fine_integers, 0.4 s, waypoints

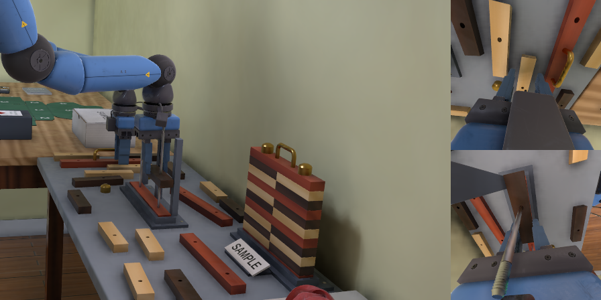R 526 -38 110, 3 0 -100, -100 -1 -3, 29. L 533 310 41, 0 0 -100, 3 100 0, 44. Base. Camera 84 -1489 520, 38 90 -23, 93 -37 9
52636,-3835,10989,-22169,22010,-280,2905,53307,30997,4128,-504,-31377,1,4427,0,0,0

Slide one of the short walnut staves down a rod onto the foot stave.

52712,-3807,5533,-22146,21992,-304,0,53336,31005,2346,-506,-31384,-4,4427,-8,9,3
